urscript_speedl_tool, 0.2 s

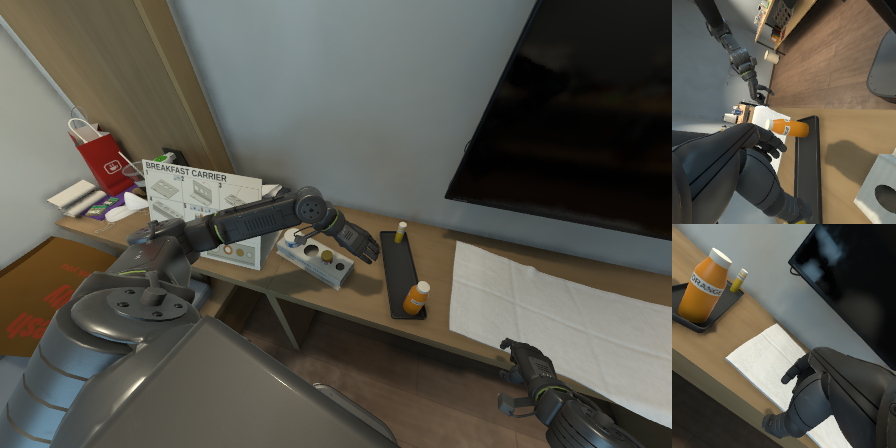R 377 578 111, 7 98 19, 35 -20 91, 27, tips 12 12 105, 12 67 106, 5 37 62, -8 34 55, -18 33 50. L 61 497 349, 31 88 35, -74 0 67, 65, tips 13 0 105, 18 -78 106, 3 -78 105, -11 -78 102, -23 -79 90. Base. Camera 657, 0 74 67, 100 0 0

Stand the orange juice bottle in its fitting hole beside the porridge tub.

speedl(in_tool([0.000, 0.000, 0.000, 0.00, 0.00, 0.00]), a=5) # right
rq_move(168) # right
set_thumb([0.000, 0.000, 0.000]) # right
set_index([0.000, 0.000, 0.000]) # right
set_middle([0.000, 0.000, 0.000]) # right
set_ring([0.000, 0.000, 0.000]) # right
set_little([0.000, 0.000, 0.000]) # right
speedl(in_tool([-0.052, -0.214, -0.016, -0.07, -0.01, -0.05]), a=5) # left
rq_move(50) # left
set_thumb([0.000, 0.000, 0.000]) # left
set_index([0.000, 0.000, 0.000]) # left
set_middle([0.000, 0.000, 0.000]) # left
set_ring([0.000, 0.000, 0.000]) # left
set_little([0.000, 0.000, 0.000]) # left
set_base([0.000, 0.000, 0.00])
